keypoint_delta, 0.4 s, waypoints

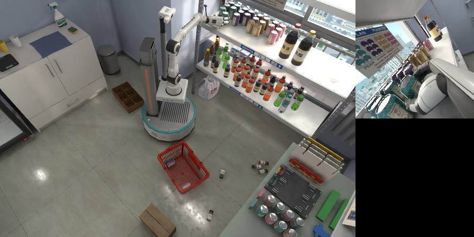R 456 1187 2068, 62 26 74, 77 -2 -64, 60, tips 22 24 176, 34 106 178, 9 106 178, -15 61 79, -31 59 72. Base. Camera 2333, 0 81 59, 100 -1 0

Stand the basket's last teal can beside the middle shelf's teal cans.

R501500500493501505505501496t499495500i500505500m500505500r500500500l500499501
